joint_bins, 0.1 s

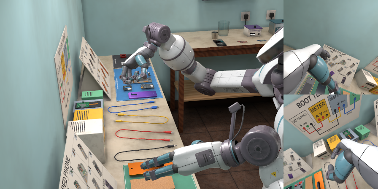R joints 93 45 -22 112 78 -96 87, 729 -176 286, -10 76 -64, 88 -23 -42, 13, tips 24 35 133, 26 81 135, 9 54 93. L joints 22 61 57 142 76 -80 88, 530 410 322, 52 -63 -57, -77 -64 0, 119, tips 21 14 152, 30 -130 154, 6 -130 154. Torso joints 283. Base. Camera 466 1207 891, 15 -89 -42, -99 -15 -3

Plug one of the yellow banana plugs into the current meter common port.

138 130 115 124 133 125 131 28 128 128 128 128 128 128 128 128 128 128 128 128 128 128 128 128 255 128 128 128 128 128 128 128 128 128 128 128 128 128
